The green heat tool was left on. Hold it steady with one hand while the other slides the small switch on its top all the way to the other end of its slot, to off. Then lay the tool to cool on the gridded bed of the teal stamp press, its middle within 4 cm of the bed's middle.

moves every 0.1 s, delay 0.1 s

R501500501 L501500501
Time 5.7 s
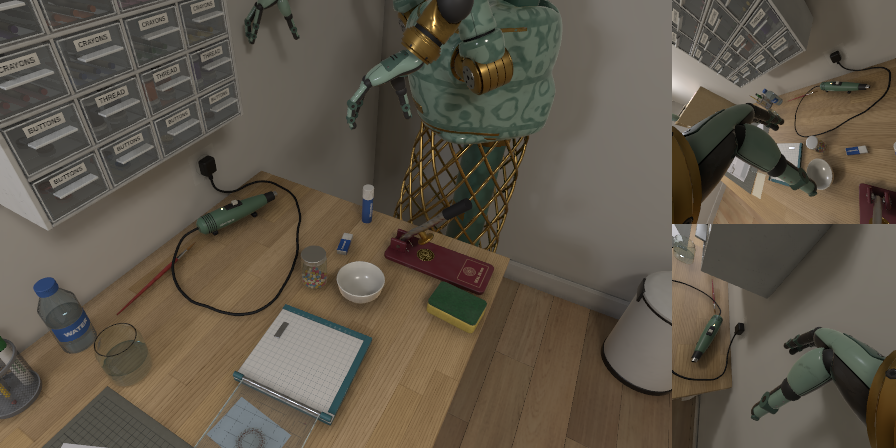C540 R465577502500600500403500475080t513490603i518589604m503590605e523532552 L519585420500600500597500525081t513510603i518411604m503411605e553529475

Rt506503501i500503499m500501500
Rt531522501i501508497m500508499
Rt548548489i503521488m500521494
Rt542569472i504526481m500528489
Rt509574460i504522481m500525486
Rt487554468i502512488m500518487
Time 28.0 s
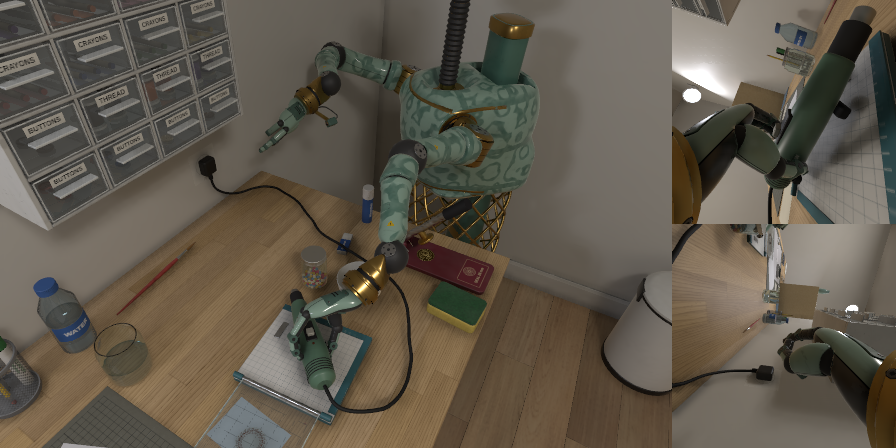C540 R459627478422563499481476405000t528566579i524592602m504534553e498605556 L490654351478581446589539523038t514491605i517440605m504439605e535609429

L501507503
L501505503
L502502502
hold
L502500502
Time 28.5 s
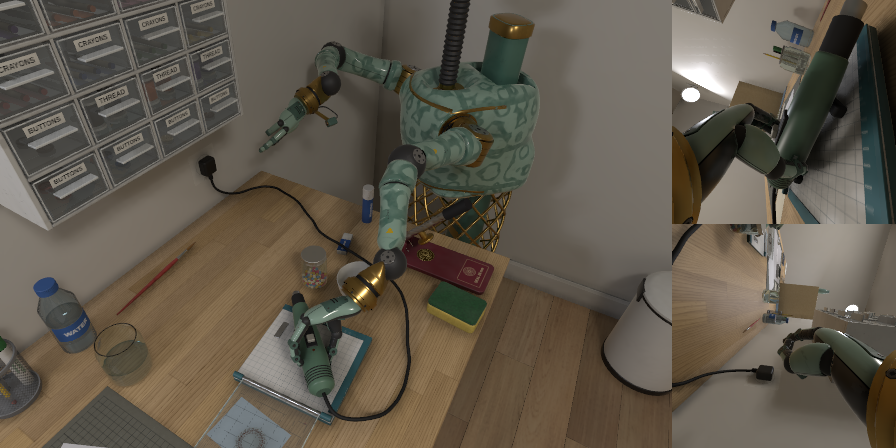C540 R459627478422563499481476405000t528566579i524592602m504534553e498605556 L490657351478581446589539523038t513490605i517440605m504439605e535611428

hold
Lt500474495i500516496m500509498
L502500502t500491499i500506499m500503499
Lt500501500i500499500m500499500
Lt500502500i500498500m500498500
Lt500503500i500498500m500497500
Lt500504500i500497500m500497500
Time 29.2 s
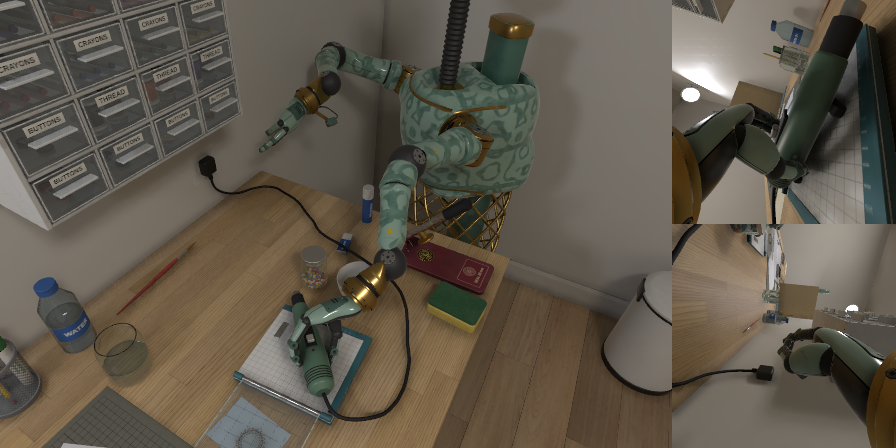C540 R459627478422563499481476405000t528566579i524592602m504534553e498605556 L490657351478582446589539523043t513493605i517437606m504436605e535612428

Lt500508499i500487499m500489499
Lt500504500i500489500m500490500
Lt500501500m500493500
Lt500498500m500498500
L501498503
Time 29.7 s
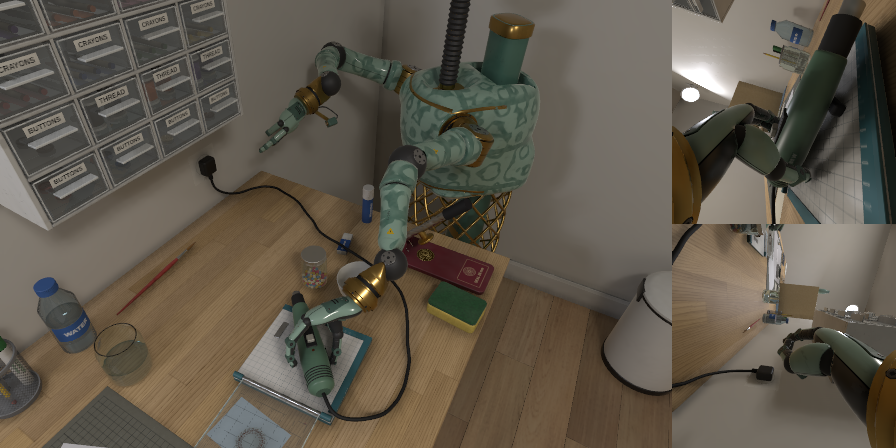C540 R459627478422563499481476405000t528566579i524592602m504534553e498605556 L490658351479582446589539523060t513498604i517425606m503425605e535612428

L503493506i500501500
L505487510
L507480514
L508474517
L509469516
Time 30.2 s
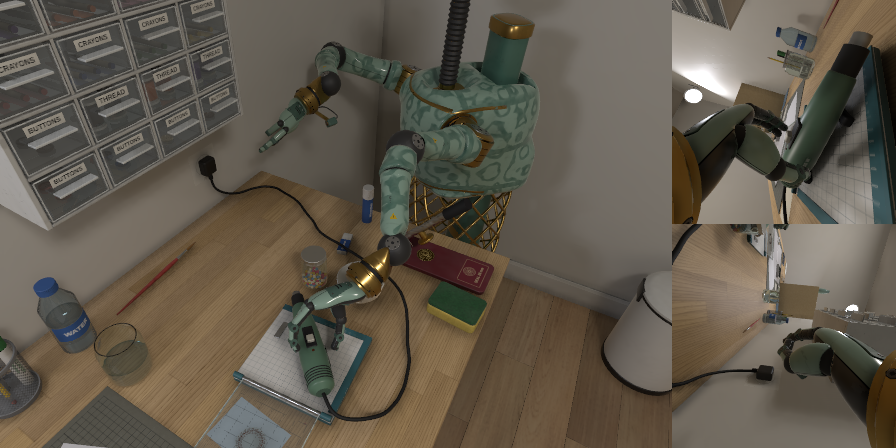C540 R459627478422563499481476405000t528566579i524592602m504534553e498605556 L492651356478581446589539523058t513496604i517426606m503425605e534606432

L510467513
L510466511
L509466509
L507474507
L505484505
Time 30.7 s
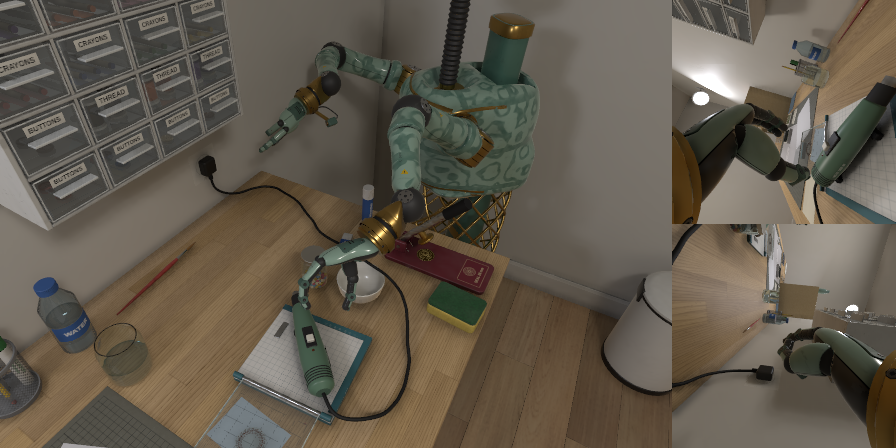C540 R459627478422563499481476405000t528566579i524592602m504534553e498605556 L497633361478581446589539523058t513496604i517426606m503425605e536592440

L503492502
hold
hold
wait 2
L501499502
hold
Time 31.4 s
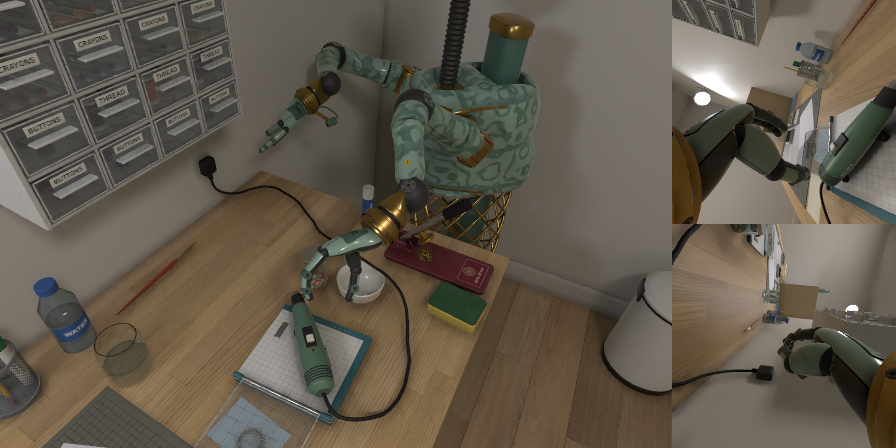C540 R459627478422563499481476405000t528566579i524592602m504534553e498605556 L498630362478582446589539523058t513496604i517426606m503425605e537590441

L500499501
hold
hold
L501500502
hold
hold
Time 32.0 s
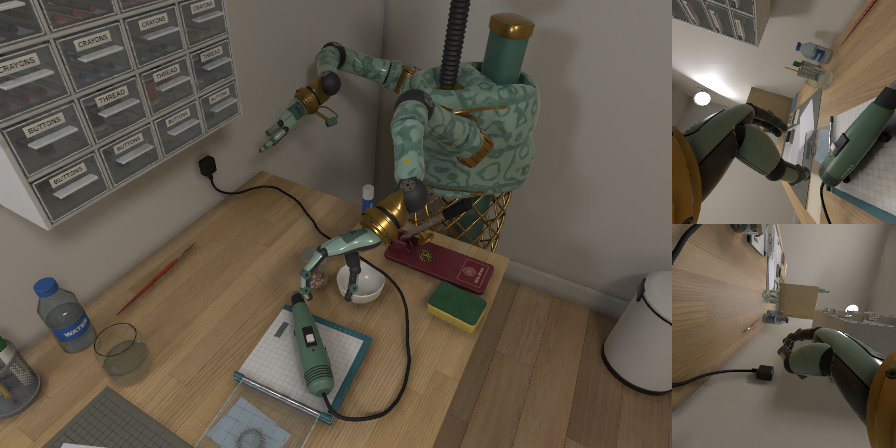C540 R459627478422563499481476405000t528566579i524592602m504534553e498605556 L497630362478582446589539523058t513496604i517426606m503425605e537590441

hold
hold
hold
hold
hold
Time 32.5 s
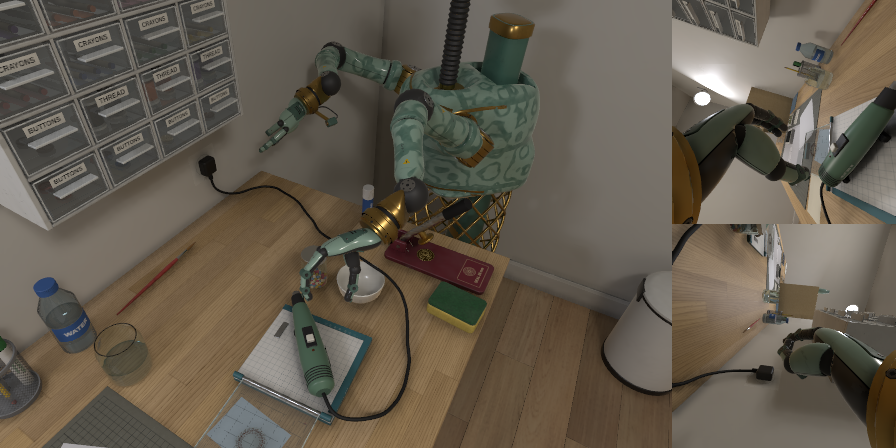C540 R459627478422563499481476405000t528566579i524592602m504534553e498605556 L497630362478582446589539523058t513496604i517426606m503425605e537590441

done
